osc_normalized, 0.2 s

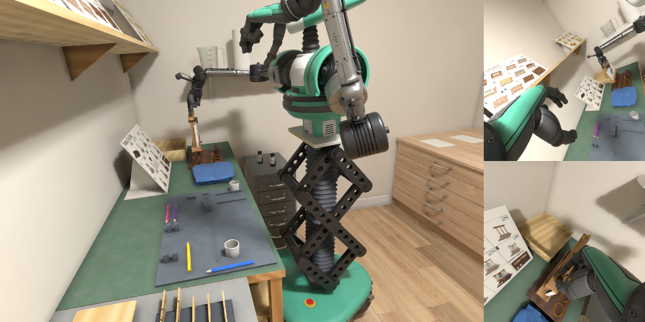R 490 -494 1072, 20 14 -97, 18 -98 -10, 5, tips 16 33 124, 16 61 125, 7 44 74, -10 40 66, -21 39 60. L 302 303 1325, 30 -40 -87, -51 70 -50, 57, tips 15 -11 124, 23 -83 126, 6 -82 126, -10 -40 66, -21 -39 59. Base. Camera 487 1039 1315, -15 -93 -34, -98 19 -8

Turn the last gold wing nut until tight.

[0.007, 0.000, 0.021, -0.029, 0.060, 0.619, 0.91, -0.006, -0.002, 0.002, 0.000, 0.000, 0.000, 0.000, 0.000, 0.000, 0.000, 0.000, 0.000, 0.000, 0.000, 0.000, 0.000, 0.000, 0.000, 0.000, 0.000, 0.000, -0.18, 0.000, 0.000, 0.000, 0.000, 0.000, 0.000, 0.000, 0.000, 0.000, 0.000, 0.000, 0.000, 0.000, 0.000, 0.000, 0.000, 0.000, 0.000]
